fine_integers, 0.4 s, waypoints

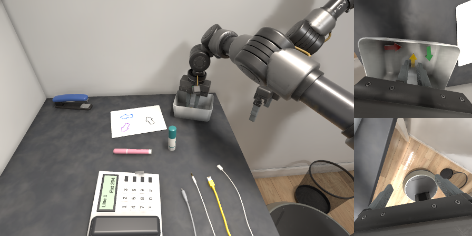R 457 13 61, 0 0 -100, 0 -100 0, 110. L 684 144 28, 4 3 -100, 90 43 5, 21. Camera 287 687 545, 49 -57 -66, -73 -68 4
45675,1339,6100,31408,20,-1,11000,68448,14356,2789,16594,26452,657,2071

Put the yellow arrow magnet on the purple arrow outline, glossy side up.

45694,1364,6104,31410,21,9,11000,68196,14488,3604,25438,18107,4013,4771
